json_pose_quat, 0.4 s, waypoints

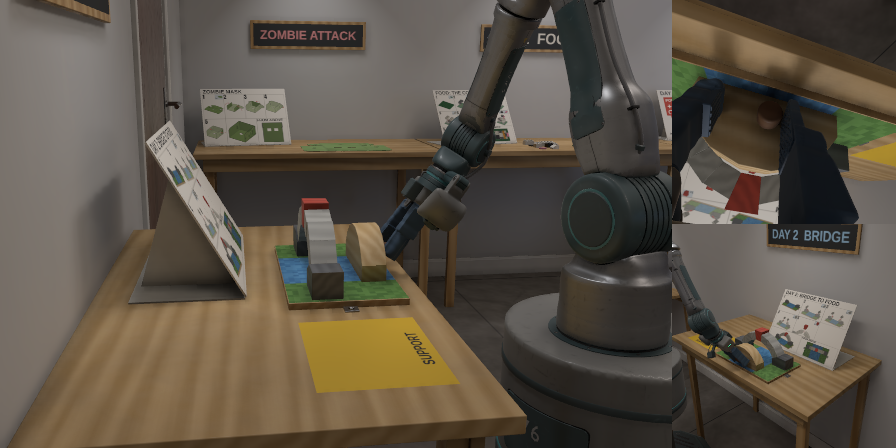R 124 -416 47, 53 -21 -82, 38 93 0, 59. Camera 851 572 385, -51 -83 -23, -85 52 1
{"arm": {"position": [0.124, -0.416, 0.047], "rotation": [0.294, 0.183, 0.936, -0.057], "gripper": 0.059}}

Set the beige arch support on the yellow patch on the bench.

{"arm": {"position": [0.106, -0.408, 0.081], "rotation": [0.259, 0.121, 0.954, -0.094]}}
